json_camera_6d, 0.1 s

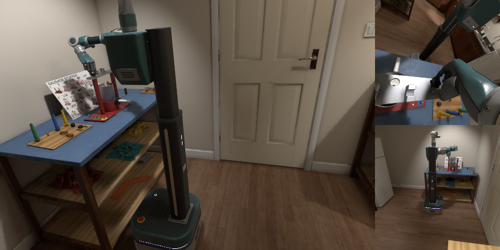R -627 -337 1482, 7 90 42, 74 24 -63, 14, tips 15 27 125, 15 69 125, 6 43 74, -10 40 66, -22 39 59. Base. Camera 1349, -7 -90 -43
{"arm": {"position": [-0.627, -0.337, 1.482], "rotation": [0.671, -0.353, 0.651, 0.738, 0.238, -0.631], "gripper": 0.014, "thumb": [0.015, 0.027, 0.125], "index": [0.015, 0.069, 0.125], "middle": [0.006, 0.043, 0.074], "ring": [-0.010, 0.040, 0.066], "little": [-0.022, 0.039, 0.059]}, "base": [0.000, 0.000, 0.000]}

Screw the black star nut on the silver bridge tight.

{"arm": {"position": [-0.626, -0.337, 1.483], "rotation": [0.835, -0.281, 0.473, 0.546, 0.319, -0.774], "gripper": 0.000, "thumb": [0.017, 0.046, 0.119], "index": [0.018, 0.049, 0.119], "middle": [0.006, 0.043, 0.071], "ring": [-0.010, 0.040, 0.063], "little": [-0.021, 0.039, 0.057]}, "base": [0.000, 0.000, 0.000]}
